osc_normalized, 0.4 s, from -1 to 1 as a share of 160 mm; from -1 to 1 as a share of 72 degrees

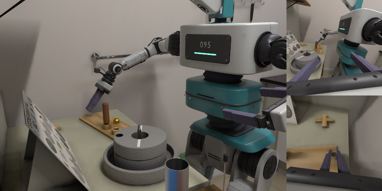R 353 -602 55, 61 -11 -79, -18 -98 0, 20. L 247 236 265, -25 -95 -17, -93 19 30, 128. Base. Camera 858 605 476, -56 -78 -27, -81 59 -3

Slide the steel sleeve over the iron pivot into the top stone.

[0.085, 0.226, 0.276, 0.000, 0.000, 0.100, 1.00, 0.000, 0.000, 0.000, 0.000, 0.000, 0.000, -1.00, 0.000, 0.000, 0.000]
